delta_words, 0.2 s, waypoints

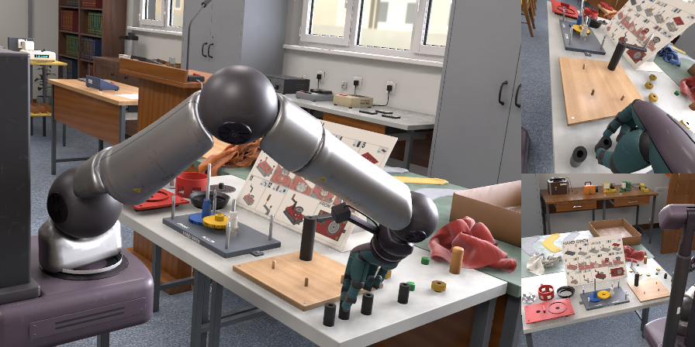R 190 465 1042, -26 97 1, 2 0 100, 7, tips 15 31 125, 15 63 126, 6 43 74, -10 40 66, -22 39 59. Base. Camera 489, 2 23 97, 100 -8 0

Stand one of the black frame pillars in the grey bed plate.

R up 1 close 7t501506498i500493498m500500499r500500498l501501499 B500500500
